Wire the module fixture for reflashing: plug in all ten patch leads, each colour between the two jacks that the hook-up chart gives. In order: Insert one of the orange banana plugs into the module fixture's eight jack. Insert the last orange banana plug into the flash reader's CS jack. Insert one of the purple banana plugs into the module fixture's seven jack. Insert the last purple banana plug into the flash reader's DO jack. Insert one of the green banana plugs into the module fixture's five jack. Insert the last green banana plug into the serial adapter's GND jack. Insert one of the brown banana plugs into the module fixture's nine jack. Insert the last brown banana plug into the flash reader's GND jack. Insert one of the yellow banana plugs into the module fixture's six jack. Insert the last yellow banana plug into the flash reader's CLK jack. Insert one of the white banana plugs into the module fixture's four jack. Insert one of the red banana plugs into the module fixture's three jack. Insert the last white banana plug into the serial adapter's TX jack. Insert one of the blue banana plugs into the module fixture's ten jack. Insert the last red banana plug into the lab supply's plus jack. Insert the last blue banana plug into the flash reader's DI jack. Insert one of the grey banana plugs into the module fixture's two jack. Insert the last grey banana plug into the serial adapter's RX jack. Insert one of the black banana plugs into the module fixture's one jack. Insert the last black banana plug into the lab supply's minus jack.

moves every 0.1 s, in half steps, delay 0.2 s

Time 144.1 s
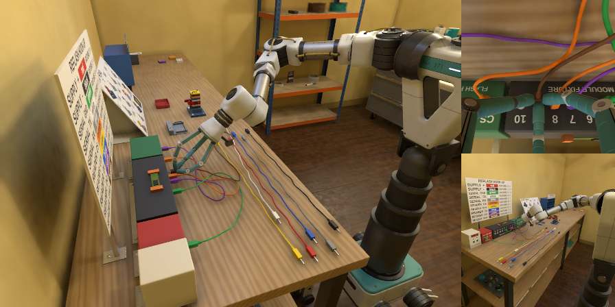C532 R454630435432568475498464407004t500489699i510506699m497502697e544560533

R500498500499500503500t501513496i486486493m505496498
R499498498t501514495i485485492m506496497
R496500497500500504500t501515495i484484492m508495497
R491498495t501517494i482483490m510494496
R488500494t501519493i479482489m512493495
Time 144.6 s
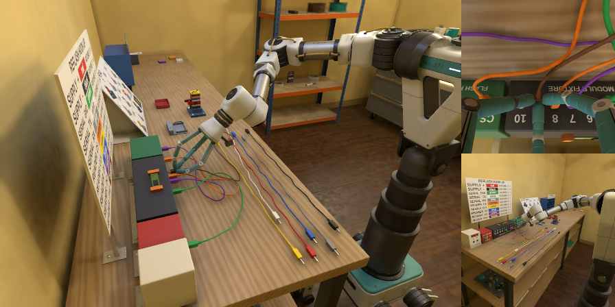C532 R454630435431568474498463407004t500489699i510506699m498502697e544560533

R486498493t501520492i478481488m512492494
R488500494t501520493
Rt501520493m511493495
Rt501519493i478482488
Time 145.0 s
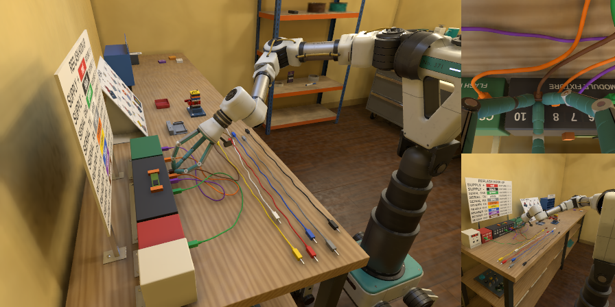C532 R452629435430567474499463407003t500489699i510505699m499501696e544560532

hold
hold
R504502498498500505500t501510497i489491495m505497498
R511502499496502511500t500501500i500500501m500500501
R519504502494504516500t500499500i501500500m499501500
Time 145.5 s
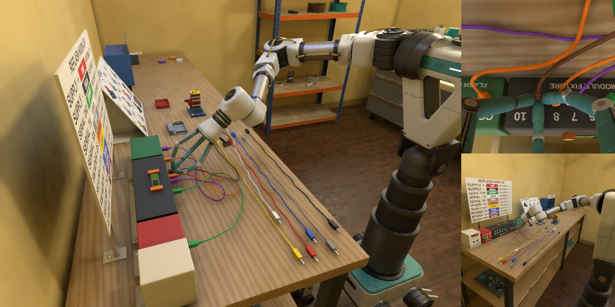C532 R452629435430567474499463407003t500489699i510505699m499501696e544560532

R526504503493504519500t500498500i501500500m498501500
R529504504493504517500
R526502503493502514500
Ri502499500
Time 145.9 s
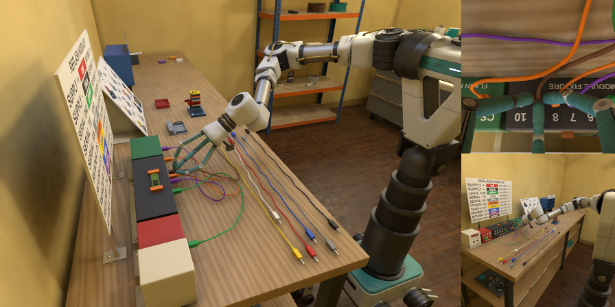C532 R453630435425560474500461408007t500487699i511507699m498502696e545564534

R509500500498500505500i501500500m494503501
Ri501501500m492504502
R504498498t500499500m493504502
Rm496502502
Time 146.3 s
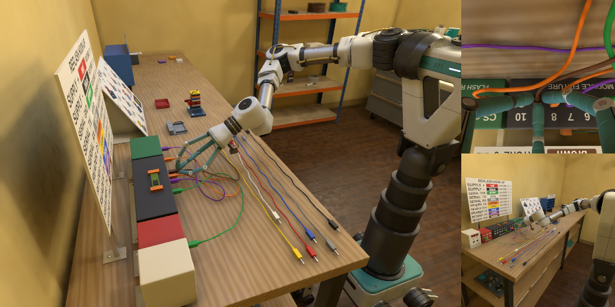C532 R456630436422556473501459409010t500487699i512506699m494504697e547567536

Ri501501500m498501501
Ri502502501
Rt500502500i499500500m502499500
Rt500504500i497498500m504498500
Ri496498500
Rt500504500i497498500m504498500
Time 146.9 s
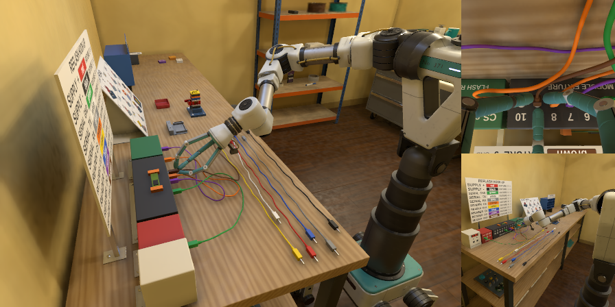C532 R456630436421556473502459409013t500487699i512507699m489506699e547567536

Rt500504500i496498500m504498500
Rt500504500i496498500m504498500
Rt500499500i501500500m504498500
Ri501500500m504497500
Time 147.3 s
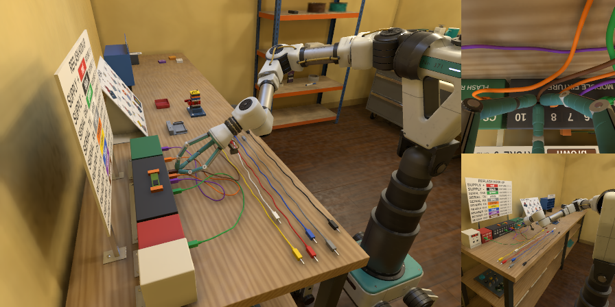C532 R456630436421556473502459409003t500491699i508505699m495503699e547567536

Rt500501500i498499500m501499500
Rt500507498i492496497m505497497
Rt500508497i491495496m507496496
R499496498t500506498
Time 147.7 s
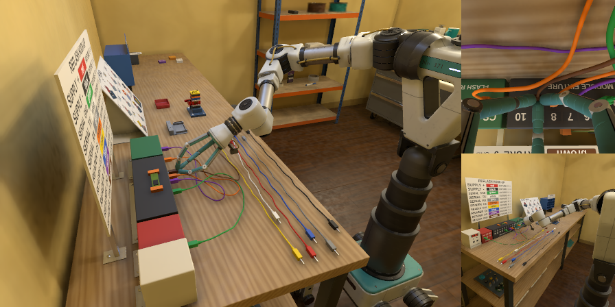C532 R456630436421556473502459409002t500491700i507504700m496502700e547567536

R496496497t500506498
R493494494
R488492494t500503501i502501501m501500501
R486490493t500499501
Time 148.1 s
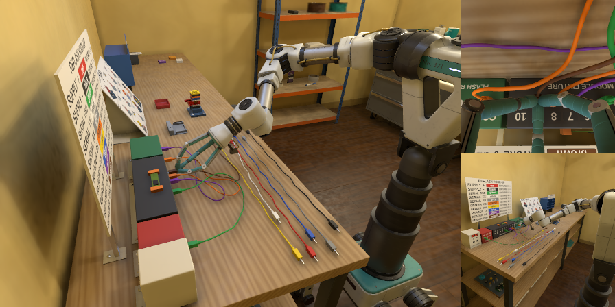C532 R455630436421556473502459409000t500493699i506503699m497502699e547567536

R483490493t500503499i495498499m505497498
R481490489t500506497i491496496m509495495
R481492489m508495496e491492491
R480492490i491496497
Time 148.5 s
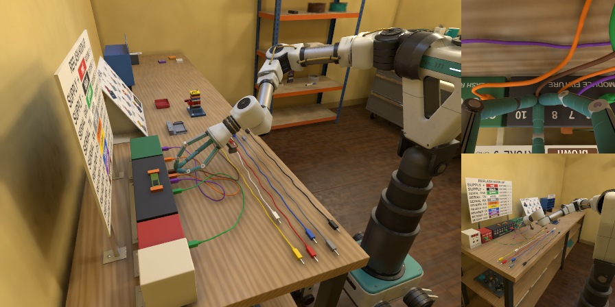C532 R454629435422556473501459409000t500491699i508503699m498502699e547567535

R482492491
hold
R485492492
hold
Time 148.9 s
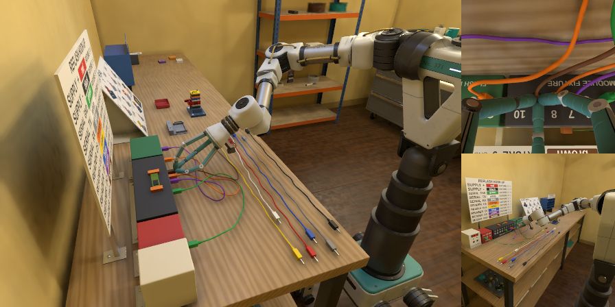C532 R453629435422557473501459409000t500490699i507502698m499501698e546566534

hold
R494494496t500507498i493498498m503498498
R502494499t500501500i499502500m497502500
R506494499t500496500i505505500m489506501
R510492502t500493501i507506501m487507502
R515476508t500493501i507505501
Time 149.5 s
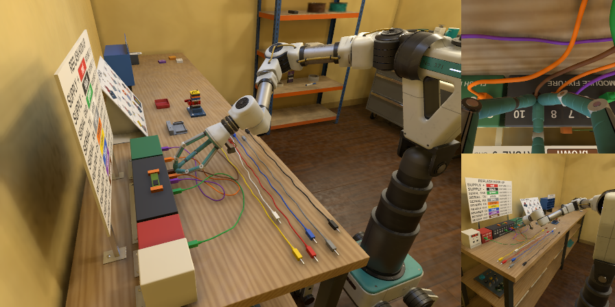C532 R453629435422557474501459409000t500490699i507502698m499501698e546566534

R521460521500504500500
R527444538501514497500t500499500i501501500m499501500
R530440554501528493500t500501500
R529448561502538490500
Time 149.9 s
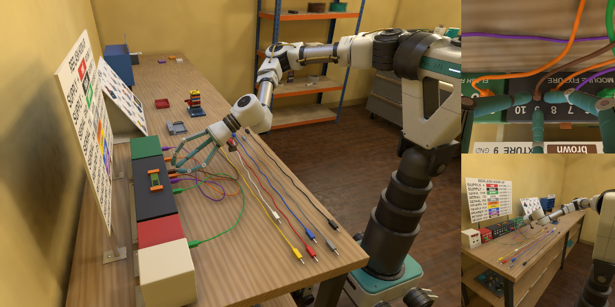C532 R455627436421556474501459409020t500483700i514508699m486508700e547565536

R526458563503546488500
R523468562503548488500e491480491
R521474563502548486500e490482487
R519478564502548486500e490484489
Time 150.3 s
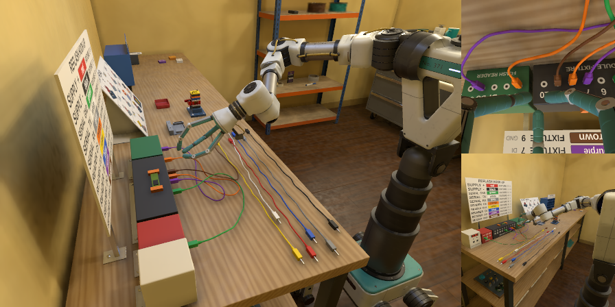C532 R459619446421560488483459410020t500484700i514508699m486508700e548561539

R519482564500548487500e490486489
R519486564500548487500
R518488565498548487500
R517490567498550487500
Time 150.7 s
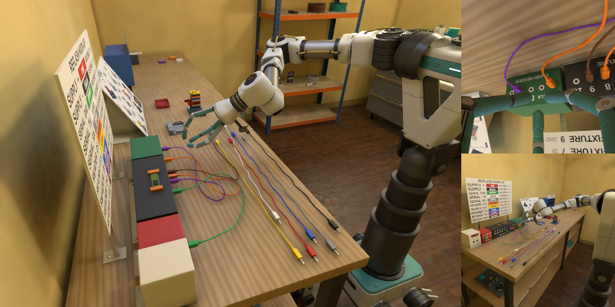C532 R462616458425566508457462418020t500484700i514508699m486508700e547558537

R515492568497550488500
R515496568497548488500
R515496568495548489500
R514500571495548489500
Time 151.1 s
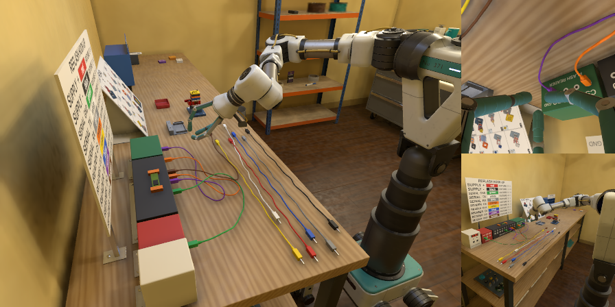C532 R465615470435571526435465433020t500484700i514508699m486508700e545557536

R514500571493548490500e502492504
R511504570493548490500
R511504570491548491500
R511508570491548491500
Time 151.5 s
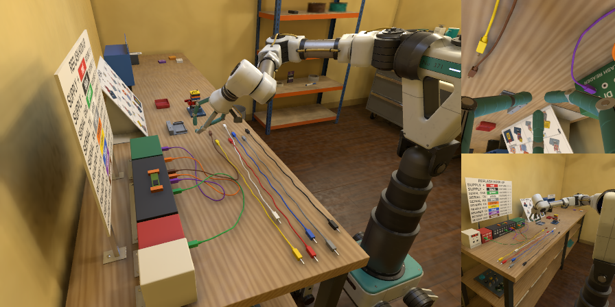C532 R468616482448576540417467454020t500484700i514508699m486508700e546557536

R511510570491548491500
R512512572489548492500
R511516570490548494500
R511520570488548494500
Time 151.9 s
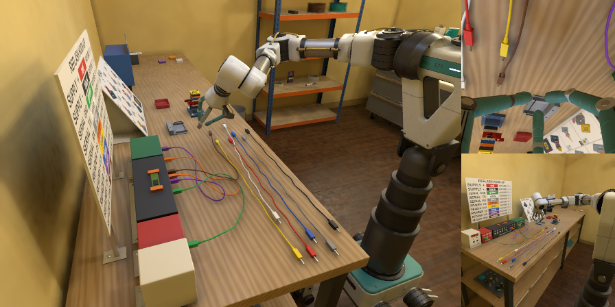C532 R471617494464580548407470479020t500484700i514508699m486508700e546556537

R511526570488548494500
R512542576489542496500e517506523
R513556578492534497500e522508527
R512562563495522498500
